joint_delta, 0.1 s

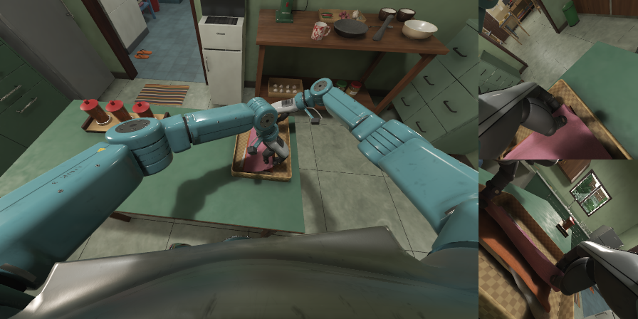R joints 62 27 -52 44 106 -64 -88, 607 -190 834, 15 22 -96, 18 95 24, 0, tips 17 44 121, 21 58 125, 4 55 124. L joints 74 -10 -89 62 79 -64 -32, 416 -142 836, 6 24 -97, 20 95 25, 0, tips 17 -43 122, 21 -57 125, 4 -56 124. Torso joints 308. Base. Camera 135 -7 1348, 51 -5 -86, -10 -100 0

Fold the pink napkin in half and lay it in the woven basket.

R492499509483507497473500t501516493i499484493m501496498 L492476495465496503492500t501483493i499516493m500506497 B500500500
